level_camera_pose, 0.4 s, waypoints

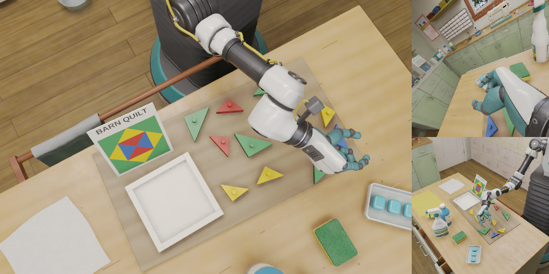R 333 817 188, 87 41 27, 28 3 -96, 21, tips 15 21 124, 15 72 125, 6 43 74, -10 40 66, -21 39 60. Base. Camera 1850, 0 97 25, 100 0 0
R583704297587541527528503404021t500500500i500500500m500500500r500500500l500500500 B500500500

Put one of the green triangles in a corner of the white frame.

R572717294567571523533500406021t500499500m500500501
